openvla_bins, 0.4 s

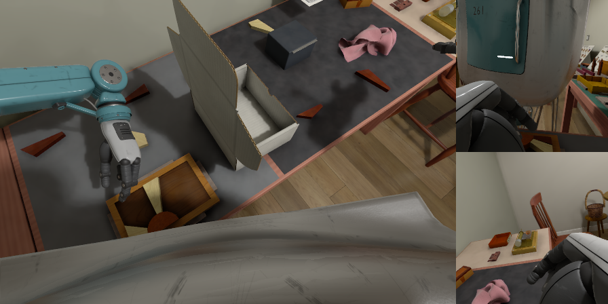R 458 -221 446, -26 -47 84, 95 -29 13, 24, tips 15 20 124, 15 74 126, 7 44 75. L -233 75 451, -30 91 28, -81 -40 42, 27, tips 15 -18 124, 16 -76 126, 6 -44 74. Base. Head -9 66. Camera 538, 0 -41 -91

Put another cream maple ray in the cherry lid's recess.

128 128 128 128 128 128 64 128 128 128 128 128 128 128 128 128 116 104 139 129 98 79 70 128 128 128 128 128 128 128 128 128 128 128 128 128 128
